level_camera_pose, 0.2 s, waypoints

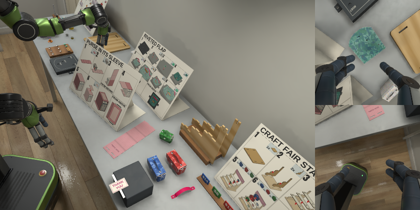R -358 716 562, 25 96 9, 41 -2 -91, 85, tips 0 -51 146, 12 50 147, -12 50 147. L -258 722 1243, -7 100 2, 19 0 98, 57, tips 0 38 146, 12 -37 147, -12 -37 147. Base. Camera 1725, 6 69 73, 100 -9 0
R410679390525596509541498409085t500500500i500500500m500500500 L436681561493600502519500598057t500500500i500500500m500500500 B500500500

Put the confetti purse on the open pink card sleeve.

L435680560493600502519500598057 B505508500
